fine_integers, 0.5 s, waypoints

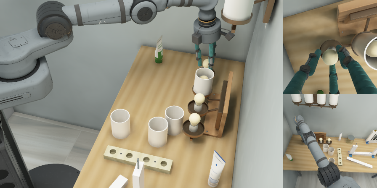R 772 -32 124, 13 -4 -99, -15 -99 2, 46. Camera 120 -940 1010, 26 67 -70, 93 -37 0
77233,-3206,12444,30965,-2329,2118,4630

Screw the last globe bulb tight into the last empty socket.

77219,-3299,12445,26897,14142,1468,4630
